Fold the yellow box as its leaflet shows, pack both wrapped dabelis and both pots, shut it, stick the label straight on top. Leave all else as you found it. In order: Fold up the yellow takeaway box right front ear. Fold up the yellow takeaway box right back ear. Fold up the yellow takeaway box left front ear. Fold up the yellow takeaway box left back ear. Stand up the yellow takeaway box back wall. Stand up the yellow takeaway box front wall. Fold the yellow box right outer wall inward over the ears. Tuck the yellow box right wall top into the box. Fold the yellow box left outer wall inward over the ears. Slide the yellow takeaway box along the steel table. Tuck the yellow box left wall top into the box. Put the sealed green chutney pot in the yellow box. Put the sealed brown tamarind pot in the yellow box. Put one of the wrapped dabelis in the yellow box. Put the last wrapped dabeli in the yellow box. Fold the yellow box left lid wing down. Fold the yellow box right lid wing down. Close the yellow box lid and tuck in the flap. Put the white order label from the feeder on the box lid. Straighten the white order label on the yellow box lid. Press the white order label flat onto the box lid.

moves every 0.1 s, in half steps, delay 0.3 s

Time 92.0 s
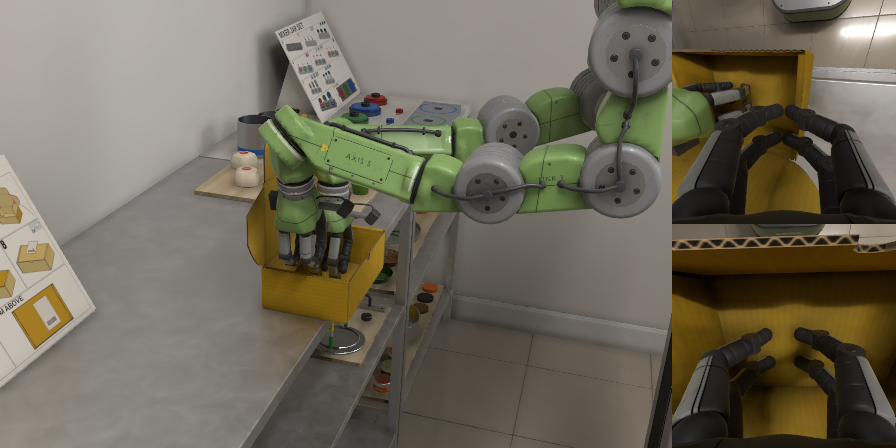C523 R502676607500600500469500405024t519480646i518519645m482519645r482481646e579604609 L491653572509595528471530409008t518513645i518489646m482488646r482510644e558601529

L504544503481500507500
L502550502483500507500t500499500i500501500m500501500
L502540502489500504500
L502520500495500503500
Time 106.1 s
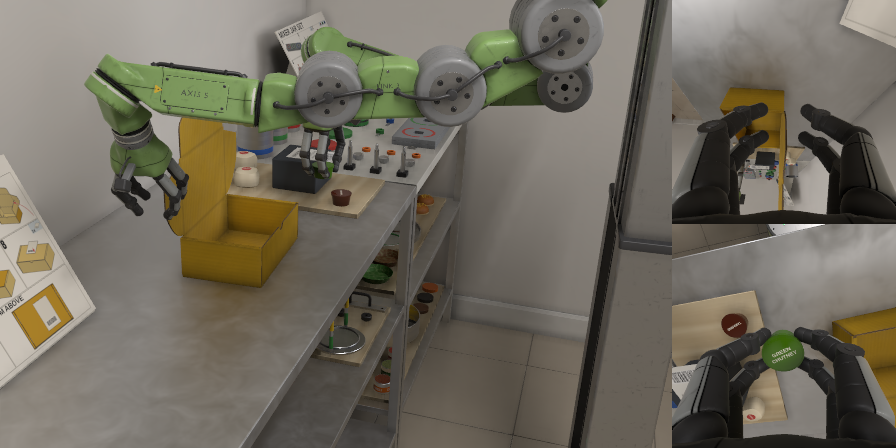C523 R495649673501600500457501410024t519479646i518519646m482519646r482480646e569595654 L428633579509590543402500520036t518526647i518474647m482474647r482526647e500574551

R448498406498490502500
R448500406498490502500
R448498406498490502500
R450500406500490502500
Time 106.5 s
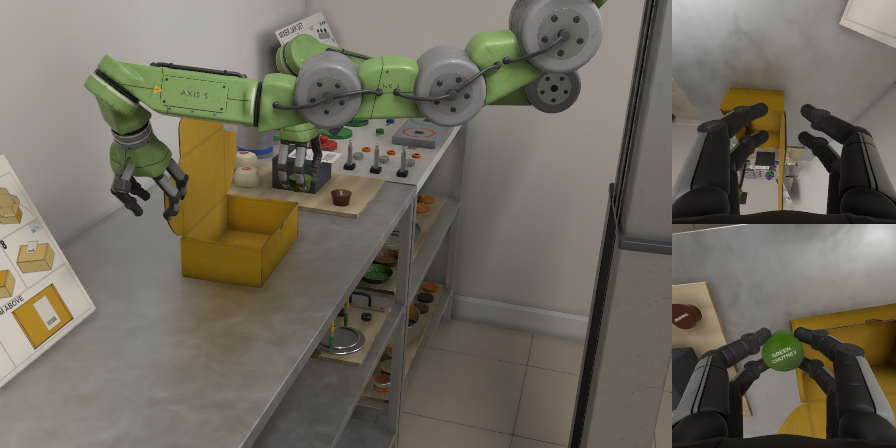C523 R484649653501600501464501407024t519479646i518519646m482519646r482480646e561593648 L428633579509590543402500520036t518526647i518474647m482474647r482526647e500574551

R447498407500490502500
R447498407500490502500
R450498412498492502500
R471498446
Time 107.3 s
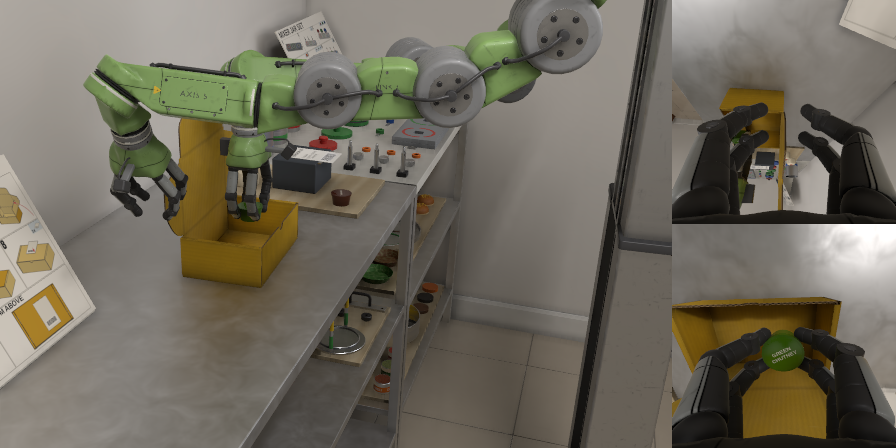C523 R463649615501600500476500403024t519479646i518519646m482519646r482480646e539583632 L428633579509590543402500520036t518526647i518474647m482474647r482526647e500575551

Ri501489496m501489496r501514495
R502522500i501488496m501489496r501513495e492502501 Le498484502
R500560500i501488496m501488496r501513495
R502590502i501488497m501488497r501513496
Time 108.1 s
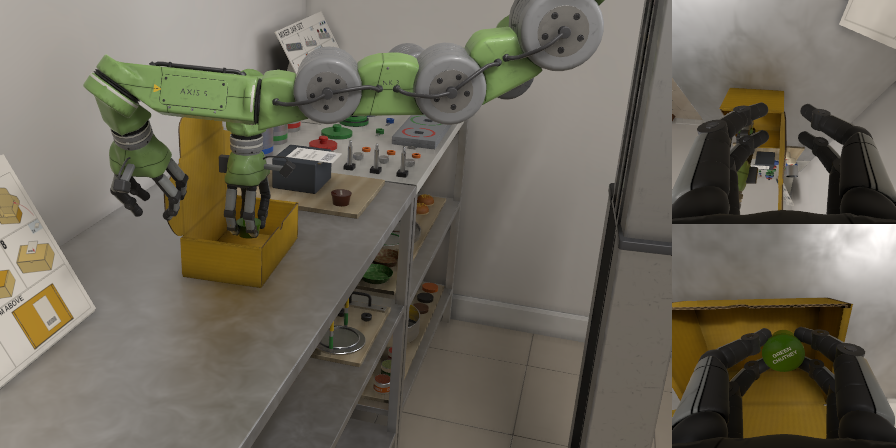C523 R463660615501600500476501403024t518479646i518520646m482519646r482480646e538587631 L428633579509590543402500520036t518526647i518474647m482474647r482526647e500573551

R504514501i501488496m501488496r501513496
Ri501488496m501488496r501513496
Ri501488496m501488496r501513496
R504496503i501488496m501488496r501513496
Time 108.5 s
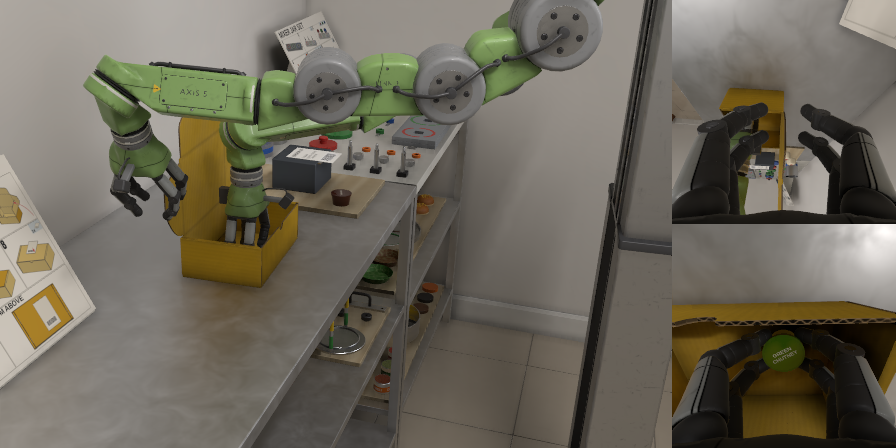C523 R463673615501600500476501403024t518479646i518520646m482519646r482480646e536591631 L428633579509590543402500520036t518526647i518474647m482474647r482526647e500573551

Rt500504499i501494498m501494498r501507498
R504500503t500501500i500499500m500499500r500501500
Rt500499500i500501500m500501500r500499500
Rt500498500i500501500m500501500r500499500
R504472501t500498500i500502500m500502500r500498500
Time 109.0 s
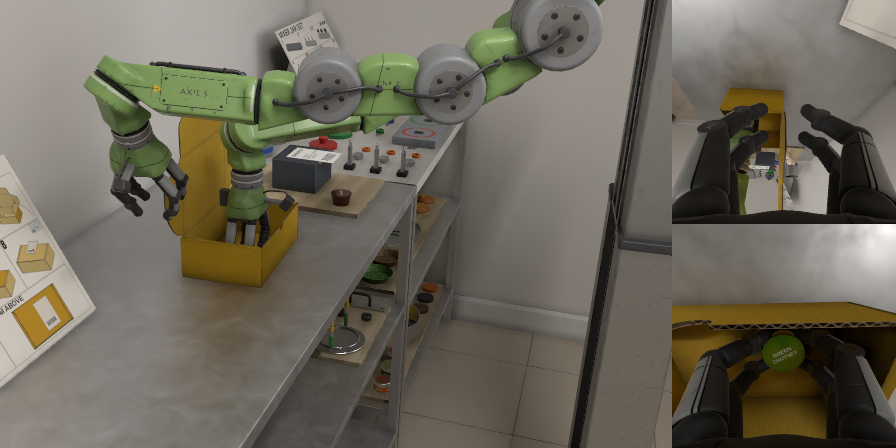C523 R463674615500600500476500403025t518479646i518520646m482520646r482480646e536591631 L428633579509590543402500520036t518526647i518474647m482474647r482526647e500573551

R504432501t500497500i500502500m500503500r500498500
R507402507t500494500i500508500m500508500r500493500
R513396519t500494500i500507500
R525418541500500500500i500504500m500504500r500496500
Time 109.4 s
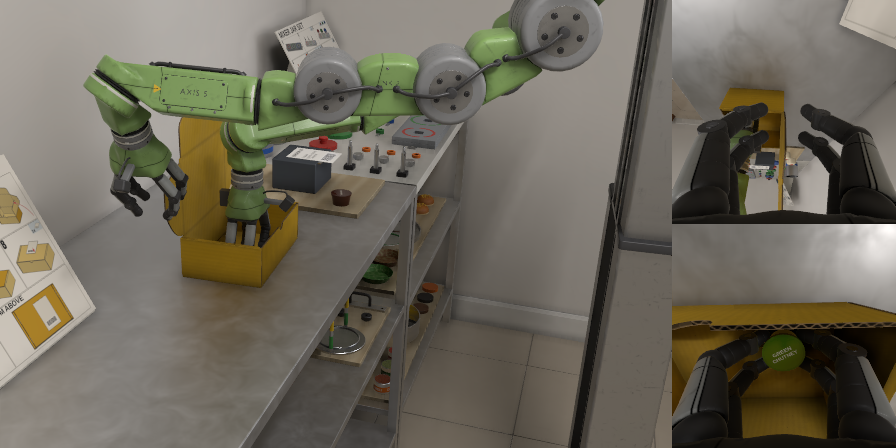C523 R463673615500600500476500403030t518477646i518522647m482522647r482477647e536591631 L428633579509590543402500520036t518526647i518474647m482474647r482526647e500573551

R541452568t500500501
R555482589500500500500e554528542
R558492596500500502500t500501500e558534543
R558496596502500502500e556530540
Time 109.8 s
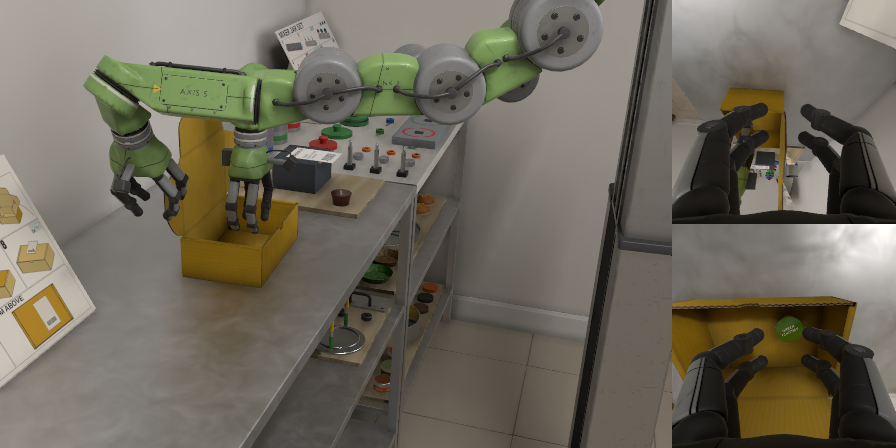C523 R464654619499600500476500403043t518470646i518529647m482529647r482471647e541587634 L428633579509590543402500520036t518526647i518474647m482474647r482526647e500573551

R557494593
R557496593502500500500
R556496595502500502500
R556496595
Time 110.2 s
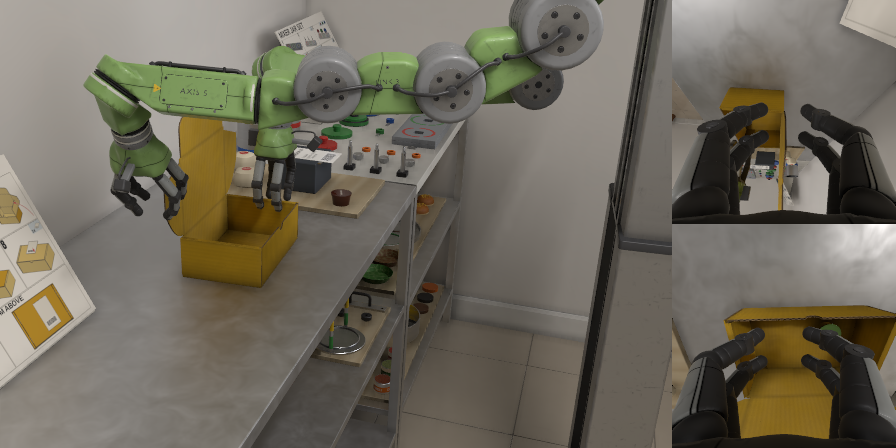C523 R475651638497600500476499403042t518471647i518529647m482529647r482471647e554593642 L428633579509590543402500520036t518526647i518474647m482474647r482526647e500572551

R558496596
R557496593502500500500
R557496593502500502500
R557496593502500502500
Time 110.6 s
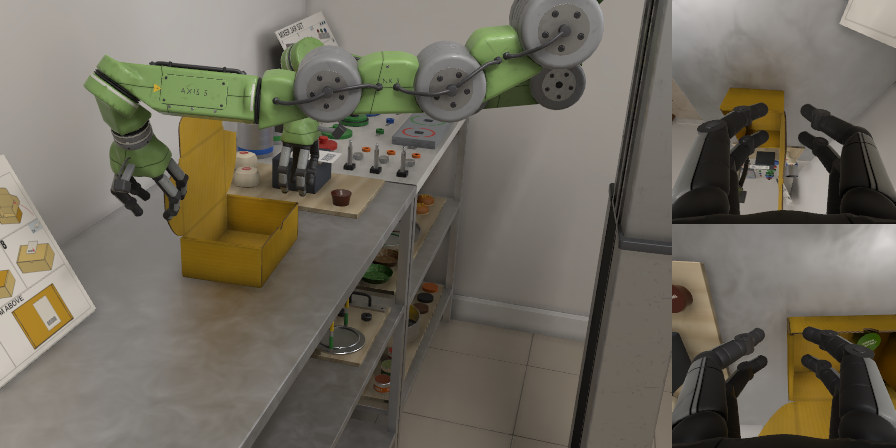C523 R486650657495600501476499403042t518471646i518529647m482529647r482471647e566596649 L428633579509590543402500520036t518526647i518474647m482474647r482526647e500572551

R557494593502500502500
R555496593502502502500
R555496591
R544496573502500502500
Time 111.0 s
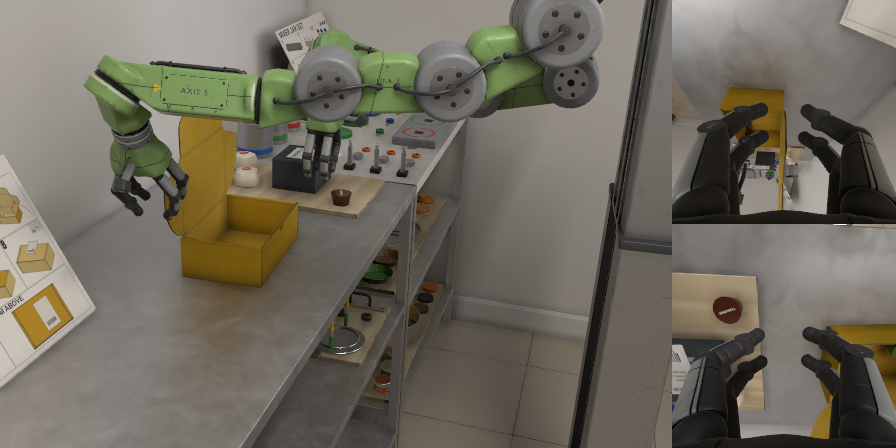C523 R497649677493600501476499403042t518471646i518529647m482529647r482471647e574598654 L428633579509590543402500520036t518526647i518474647m482474647r482526647e500572551

R524496537
hold
R500498498502500498500
hold
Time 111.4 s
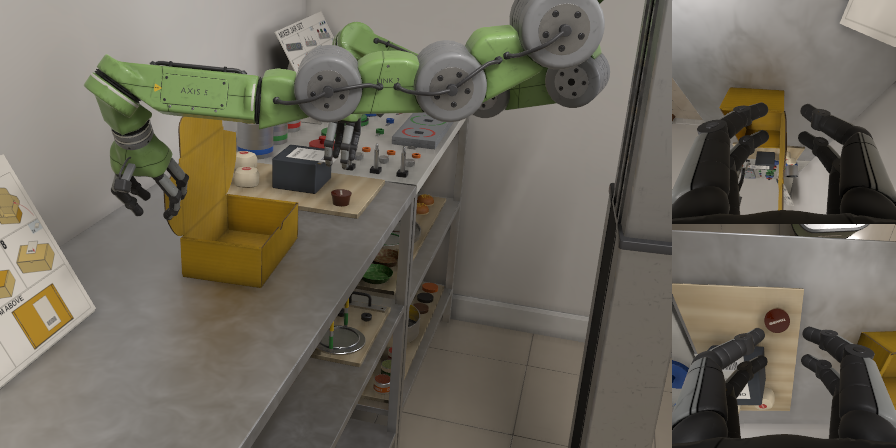C523 R507648695491600501476499403042t518471646i518529647m482529647r482471647e580599658 L428633579509590543402500520036t518526647i518474647m482474647r482526647e500572551

hold
hold
R502526498t500496500i500504500m500504500r500496500
R500552498
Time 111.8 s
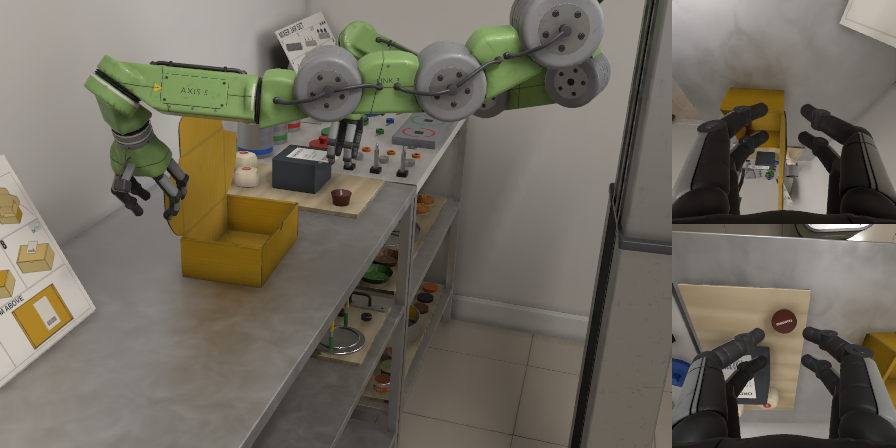C523 R508648696492600502476500403042t518471646i518529647m482529647r482471647e580599658 L428633579509590543402500520036t518526647i518474647m482474647r482526647e500572551

R500566498i500503500r500497500
R500564500
R502558500
R502548500
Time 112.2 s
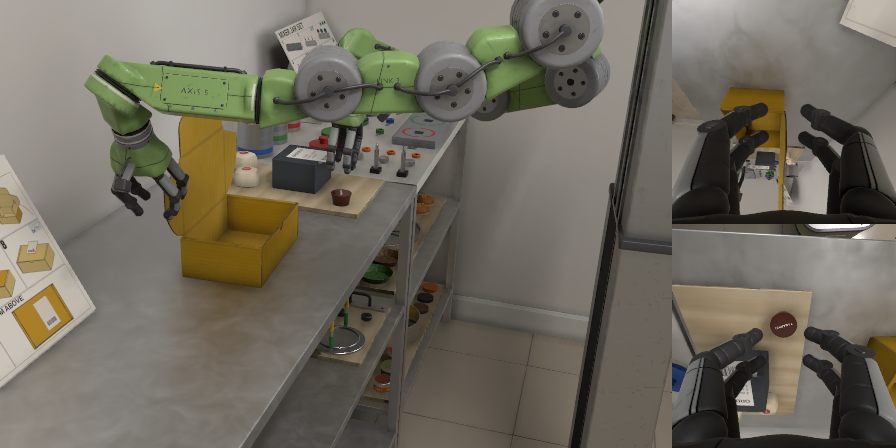C523 R508653696492600502476500403047t518468646i518531647m482531647r482469647e580602658 L428633579509590543402500520036t518526647i518474647m482474647r482526647e500572551

R504542499
R504538499
R502524498
R502508500
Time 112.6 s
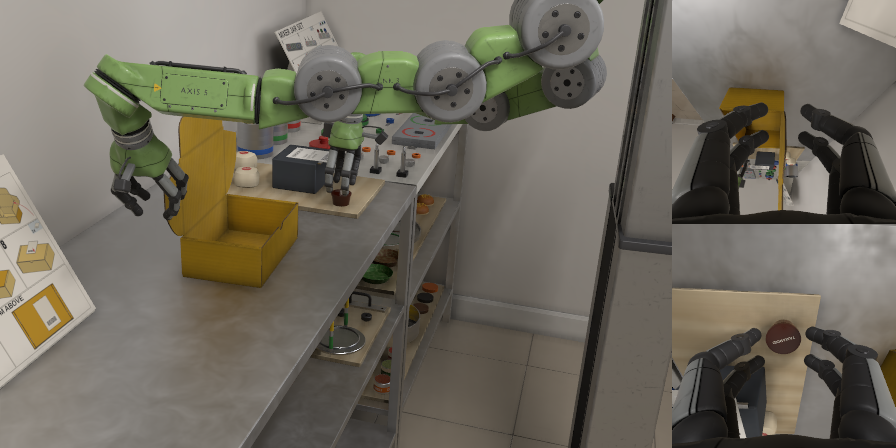C523 R507666696492600502476500403049t518467646i518532647m482532647r482468647e580606657 L428633579509590543402500520036t518526647i518474647m482474647r482526647e500572551

hold
R502498500
Rt500502500i500497500m500497500r500503500
R502500500t500505500i500495500m500495500r500505500
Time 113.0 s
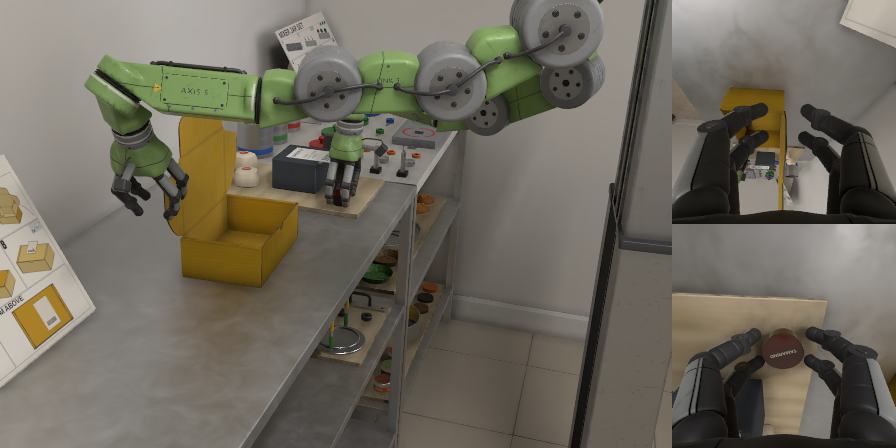C523 R507671696492600502476500403049t518467646i518532647m482532647r482468647e581608657 L428633579509590543402500520036t518526647i518474647m482474647r482526647e500572551

R502502500i500495500m500495500r500505500
Rt500505500i500495500m500495500r500505500
Rt500505500i500495500m500495500r500505500
Rt500504500i500495500m500495500r500505500
Rt500505500i500495500m500495500r500505500
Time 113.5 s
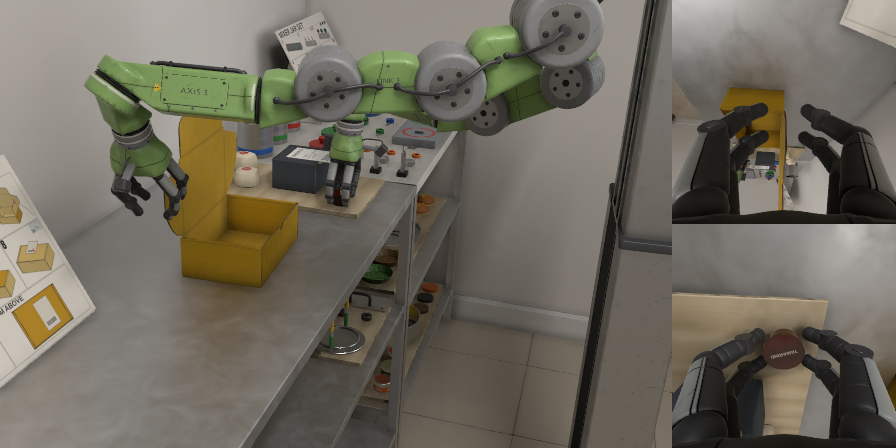C523 R507672696492600502476500403040t518472646i518528647m482528647r482472647e581608657 L428633579509590543402500520036t518526647i518474647m482474647r482526647e500572551

R502498498t500504500i500495500m500495500r500505500
Rt500505500i500494500m500498500r500501500
Rt500502499i500495498m500495498r500505498
Rt500505498i500490496m500490496r500510496
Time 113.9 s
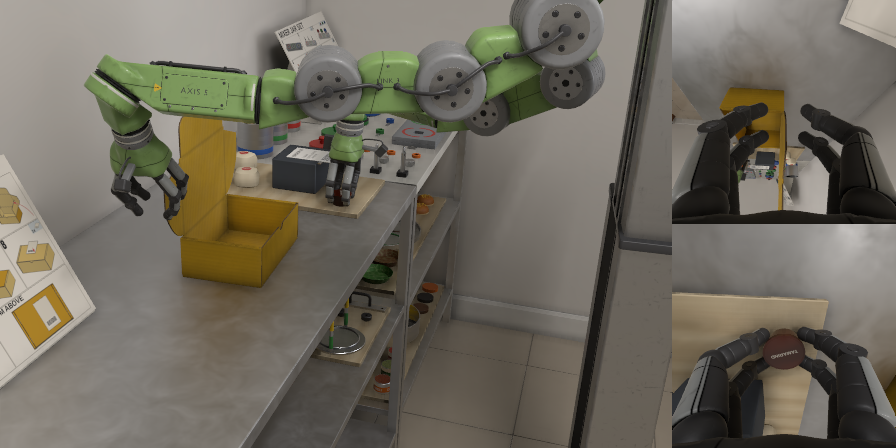C523 R507672696492600502476500403029t518477647i518523647m482523647r482477647e581608657 L428633579509590543402500520036t518526647i518474647m482474647r482526647e500572551

Rt500506498r500511497
R502492500t500506498r500510497
R502466500m500492498
R500436500
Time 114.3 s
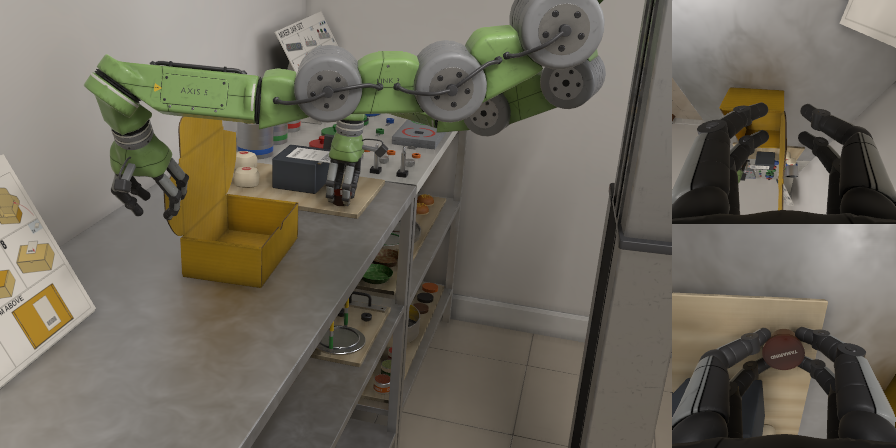C523 R507672696492600502476500403026t518478646i518520646m482521646r482479646e581608657 L428633579509590543402500520036t518526647i518474647m482474647r482526647e500572551

R498412498t500506498i500491497m500491498r500511497e491476505
R494404491t500507498i500490497m500489497r500512497
R471420470500500502500t500508497i500488496m500488496r500513496
R446446448
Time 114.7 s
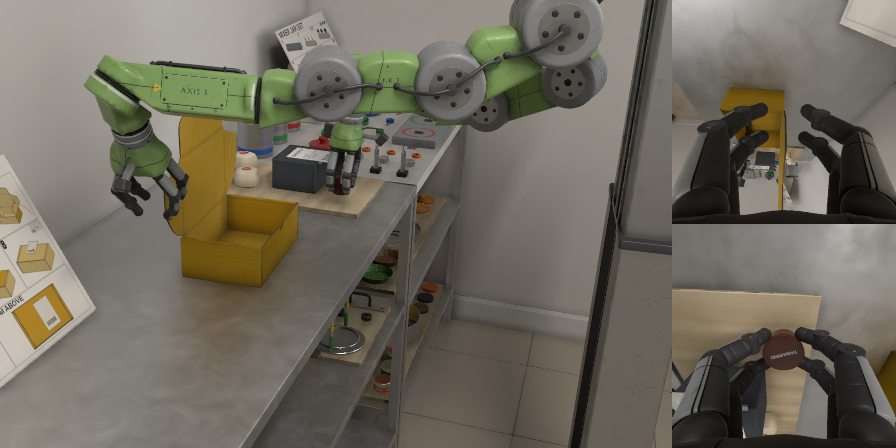C523 R507663696492600502476500403025t519479646i518520646m482521646r482479646e581606657 L428633579509590543402500520036t518526647i518474647m482474647r482526647e500572551

R431474431500500502500
R424492426
R424502424501500504500
R424500426
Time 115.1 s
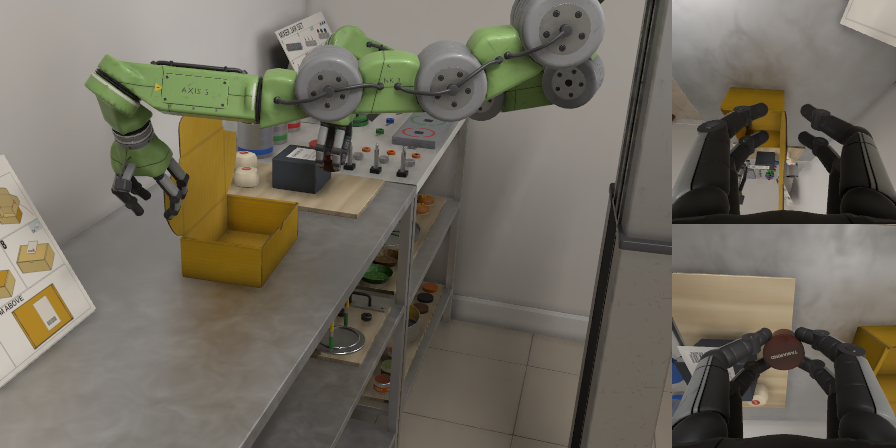C523 R499649688490600503476500403024t519480646i518520646m482520646r482479646e577601657 L428633579509590543402500520036t518526647i518474647m482474647r482526647e500572551

R424500426499500506500
R424498426499500506500
R424500424
R424500426501500504500
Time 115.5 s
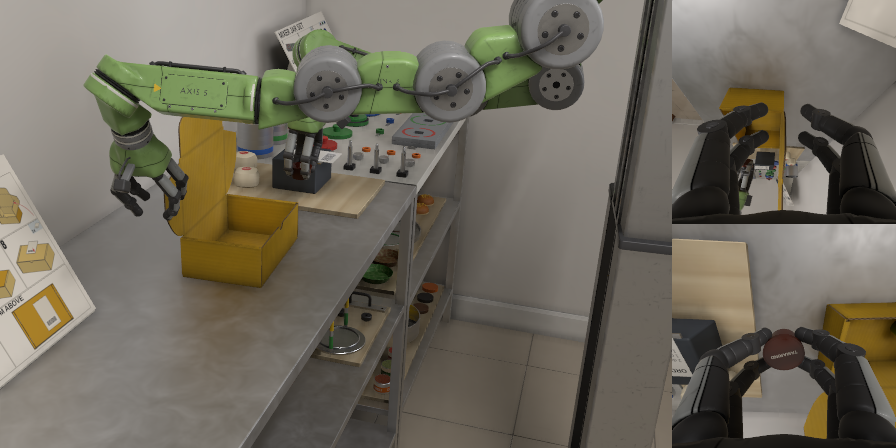C523 R483649672489599503476501403024t519480646i518520646m482520646r482479646e567598654 L428633579509590543402500520036t518526647i518474647m482474647r482526647e500572551

R424500426501500506500
R424500426
R424498426501500506500
R429498433
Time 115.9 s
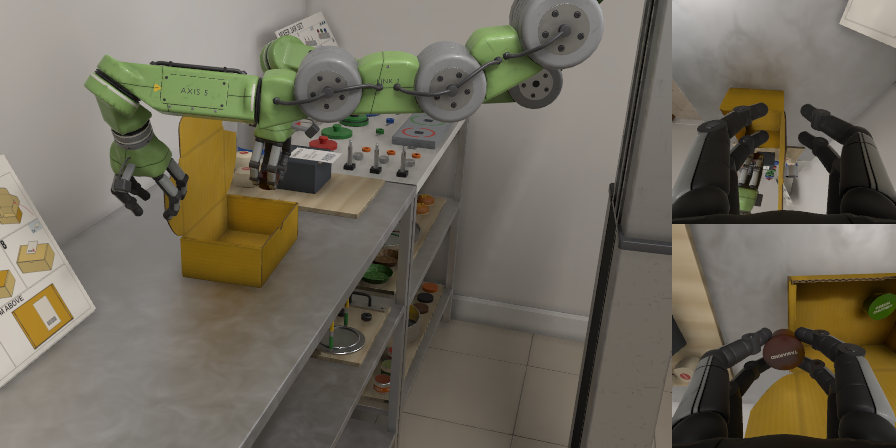C523 R467649657487599504476500403024t519480646i518520646m482520646r482479646e554594650 L428633579509590543402500520036t518526647i518474647m482474647r482526647e500572551

R457498458
R486498485
hold
hold
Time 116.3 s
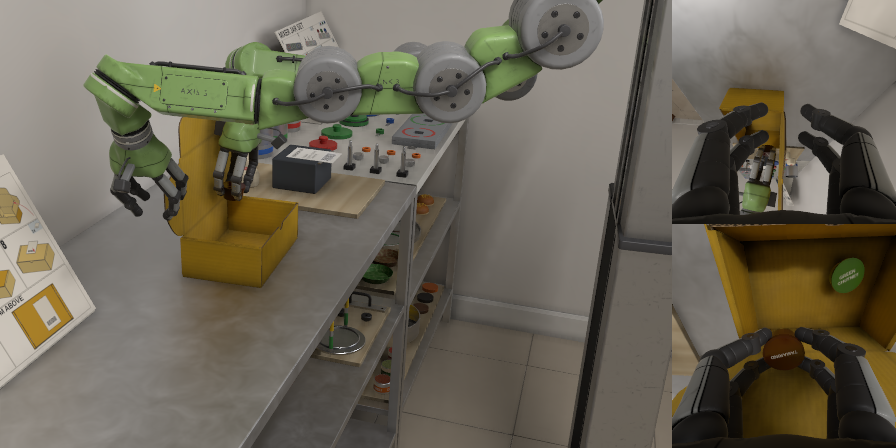C523 R451649642485599505476501403024t519480646i518520646m482520646r482479646e540588643 L428633579509590543402500520036t518526647i518474647m482474647r482526647e500573551

hold
R502500502500500502500
R502522500
R504560501
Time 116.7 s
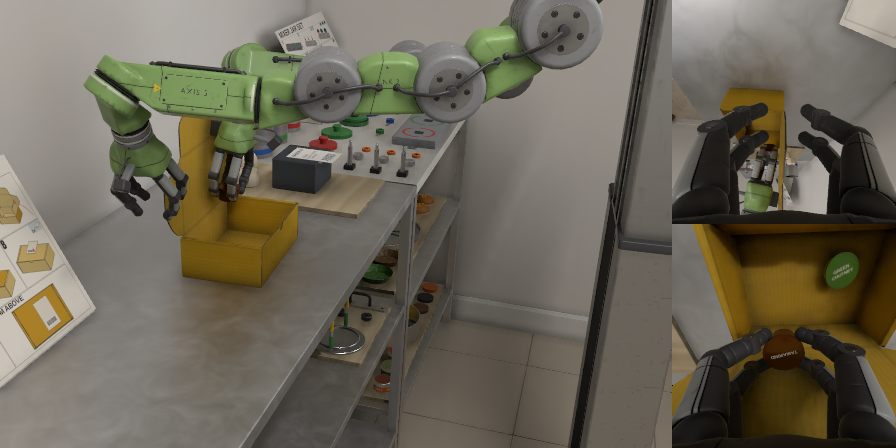C523 R451649641484599504476500403024t519480646i518520646m482520646r482479646e539587642 L428633579509590543402500520036t518526647i518474647m482474647r482526647e500573551

R504588499
R504592501
R504578501
R504558503
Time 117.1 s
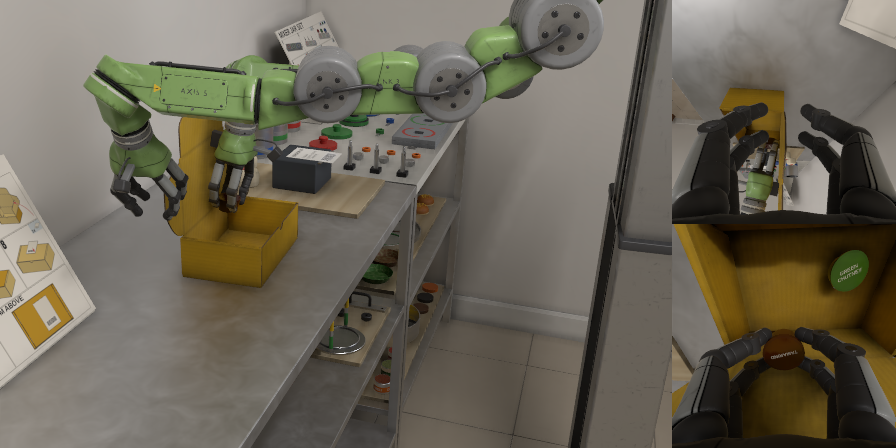C523 R451657641484599504476500403024t519480646i518520646m482520646r482479646e539589642 L428633579509590543402500520036t518526647i518474647m482474647r482526647e500572551

R504534501
R504514501
hold
hold
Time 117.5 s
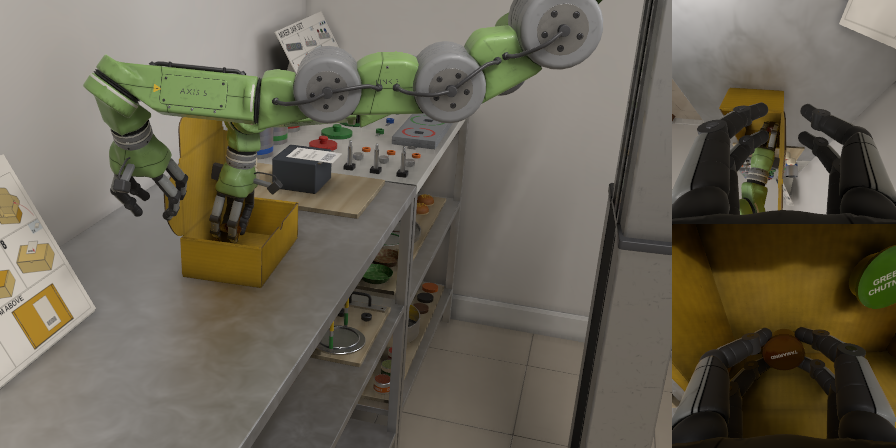C523 R451672641484599504476500403024t519480646i518520646m482520646r482479646e537593642 L428633579509590543402500520036t518526647i518474647m482474647r482526647e500572551

hold
hold
hold
R506496503
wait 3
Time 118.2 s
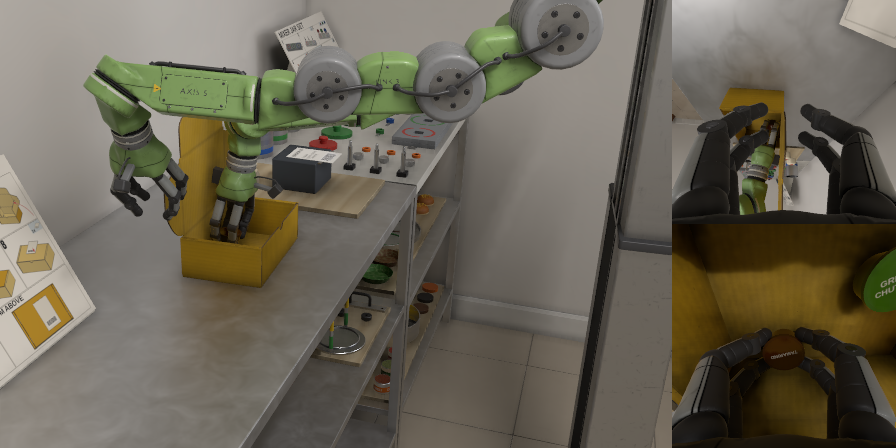C523 R451674641483598504476500403024t519480646i518520646m482520646r482479646e537594642 L428633579509590543402500520036t518526647i518474647m482474647r482526647e500572551

Rt500504499i500494498m500494498r500507498
R504500501t499500500i500499500m500499500r500501500
Rt500499500i500501500m500501500r500499500
R504490501t500498500i500501500m500501500r500498500
R502452500t500498500i500502500m500502500r500498500
R504414503t500498500i500503500m500503500r500498500
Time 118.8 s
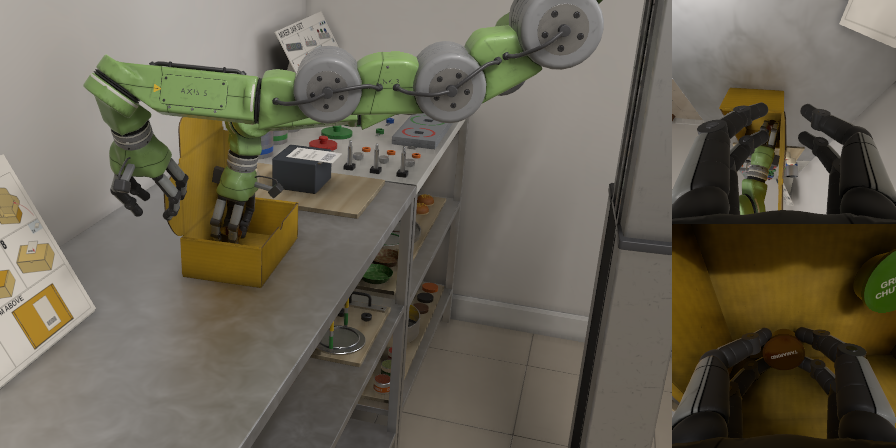C523 R451674641483598504476500403026t519479646i518521646m482521646r482479646e537594642 L428633579509590543402500520036t518526647i518474647m482474647r482526647e500572551

R508396514t500494500i500507500m500506500r500494500
R517404531500500498500r500495500
R528432560
R538462586499500496500t500499500i500501500
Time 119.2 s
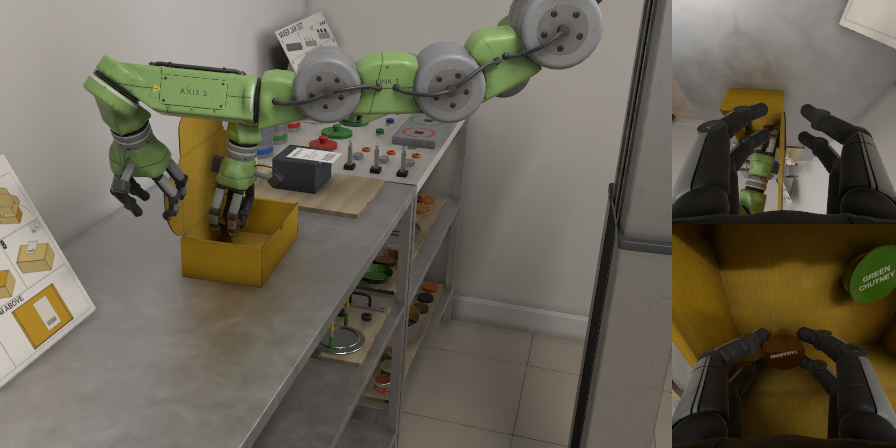C523 R451665641483598504476500403031t519476646i518523647m482524646r482476647e539592642 L428633579509590543402500520036t518526647i518474647m482474647r482526647e500572551

R543482601e521510544
R543484603499500496500e521510544
R545486601
R545484601501500496500
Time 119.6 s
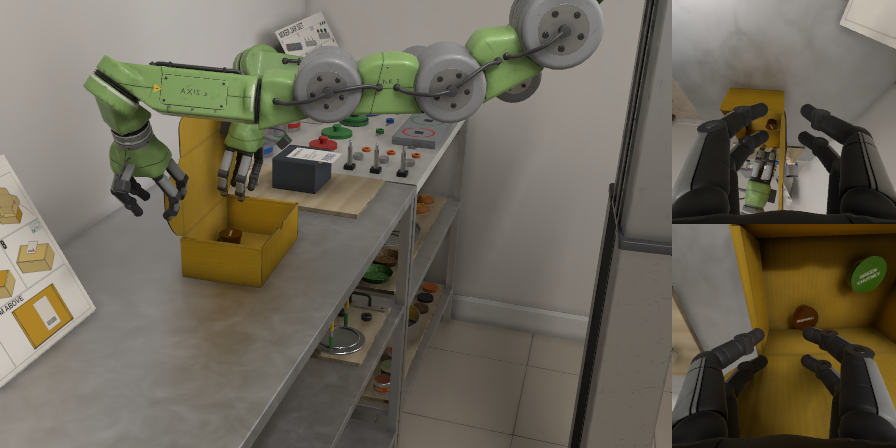C523 R455651652484599504476500403042t519471646i518529647m482528646r482471647e544590647 L428633579509590543402500520036t518526647i518474647m482474647r482526647e500572551

R543486601501500496500
R537488602499500496500
R531492603
R524494606501500496500
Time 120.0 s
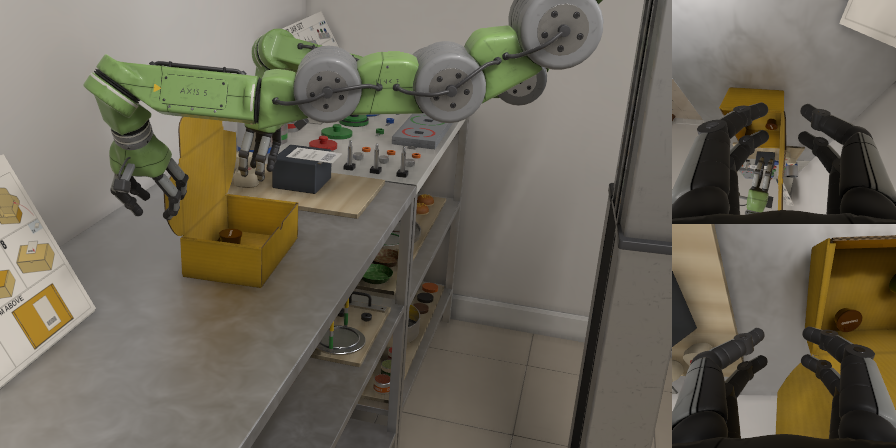C523 R464648673486599503476500403042t519471646i518529647m482529646r482471647e549592656 L428633579509590543402500520036t518526647i518474647m482474647r482526647e500572551

R520496607501500496500
R514494606499500496500
R510496605499500496500
R509496599501500496500
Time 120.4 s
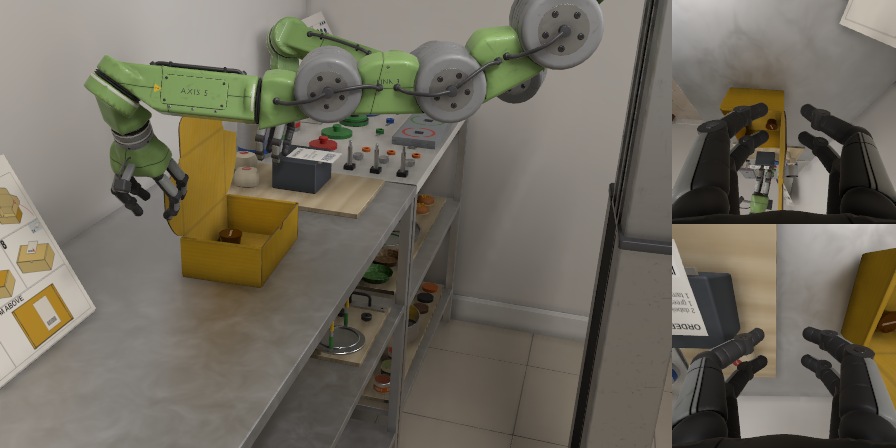C523 R470646694488599503476500403042t519471646i518529647m482529646r482471647e550590665 L428633579509590543402500520036t518526647i518474647m482474647r482526647e500573551

R507498564
hold
hold
hold
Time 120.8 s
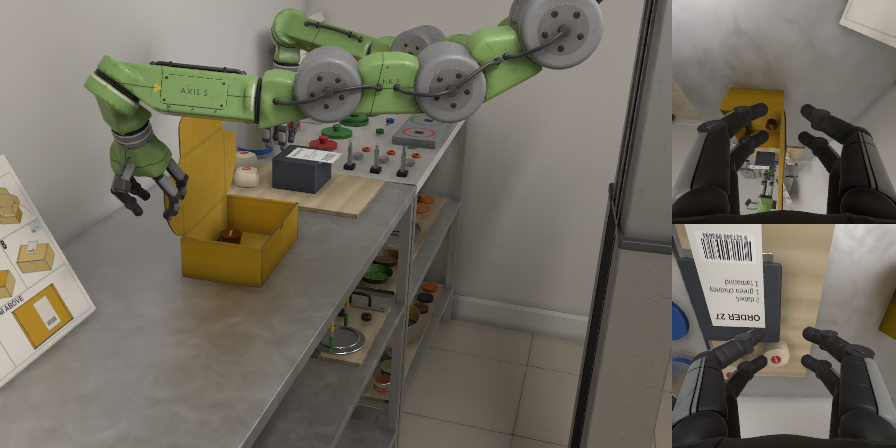C523 R471646716492600501476499403042t519471646i518529647m482529646r482471647e545584678 L428633579509590543402500520036t518526647i518474647m482474647r482526647e500573551

hold
hold
R501500496
hold
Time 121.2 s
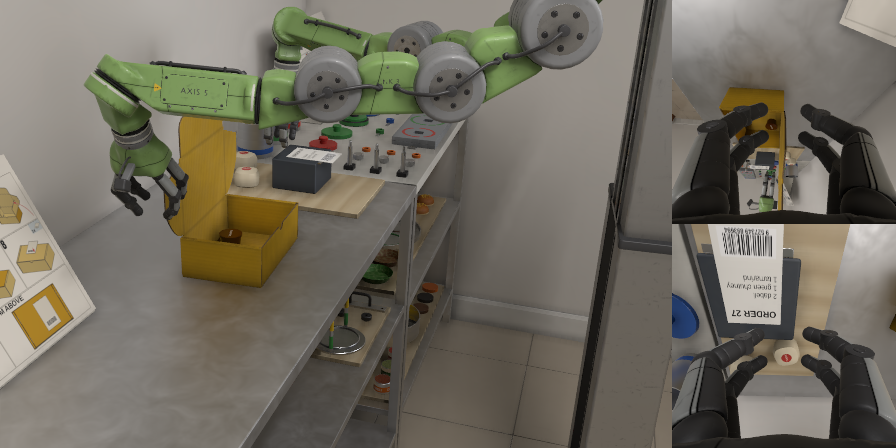C523 R472646719492600502476500403042t519471646i518529647m482529646r482471647e544583679 L428633579509590543402500520036t518526647i518474647m482474647r482526647e500573551

hold
hold
hold
L509498497 B501500500
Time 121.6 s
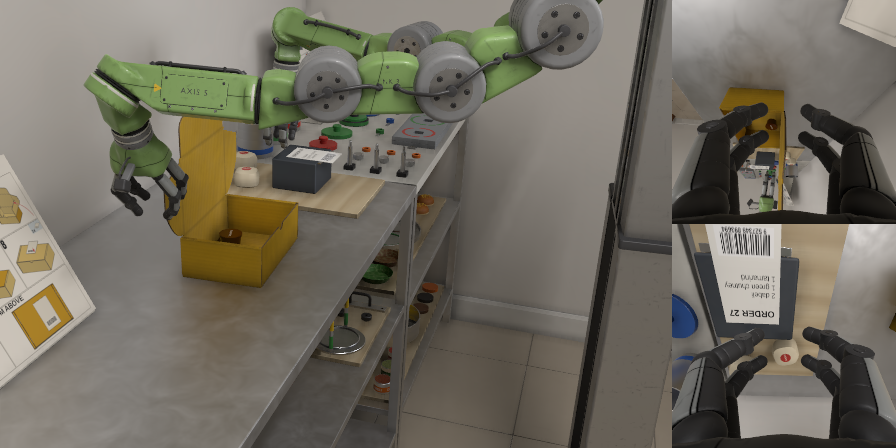C523 R471646719492600502476500403042t519471646i518529647m482529646r482471647e544584679 L428633579509590543402500520036t518526647i518474647m482474647r482526647e500573551

L513498498 B503500500
L517498497 B506500500
L519498495 B508500500
L523500494 B510500500
L527500495 B512500500
